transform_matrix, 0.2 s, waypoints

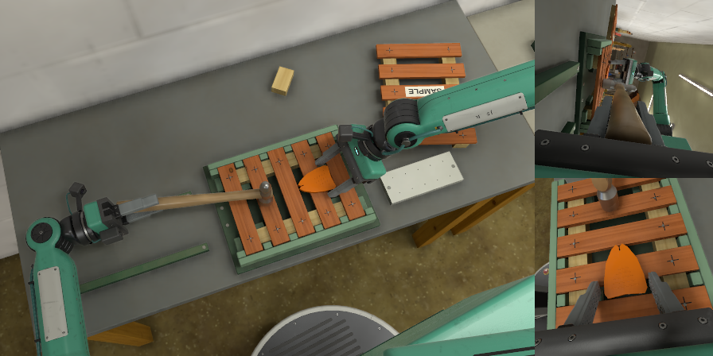R 468 -150 56, 8 62 -78, 99 -14 -1, 65. L 562 196 94, -13 -99 2, 2 2 100, 32. Base. Camera 198 132 1060, 30 -16 -94, -45 -89 0
right matrix: 0.116 0.990 0.078 0.468 0.775 -0.139 0.617 -0.150 0.621 -0.012 -0.783 0.056; gripper: 0.065
left matrix: 0.992 0.020 -0.127 0.562 -0.127 0.020 -0.992 0.196 -0.017 1.000 0.022 0.094; gripper: 0.032
base: 0.000 0.000 0.000

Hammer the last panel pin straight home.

right matrix: 0.114 0.990 0.080 0.467 0.782 -0.139 0.608 -0.161 0.613 -0.007 -0.790 0.076
left matrix: 0.992 0.028 -0.127 0.562 -0.128 0.045 -0.991 0.196 -0.022 0.999 0.048 0.096; gripper: 0.000
